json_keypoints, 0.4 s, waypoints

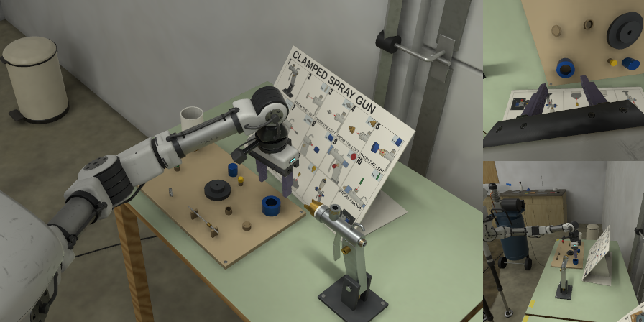R 867 -91 88, 9 -4 -100, 20 98 -2, 64. Base. Camera -17 -603 1030, 63 43 -65, 56 -83 -1
{"arm": {"points": [857.2, -86.5, 207.1, 859.0, -132.4, 88.5, 875.9, -49.9, 86.7]}, "base": [0.0, 0.0, 0.000]}

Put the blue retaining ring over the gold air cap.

{"arm": {"points": [865.1, -83.6, 139.6, 859.6, -126.1, 19.9, 871.1, -42.7, 19.4]}}
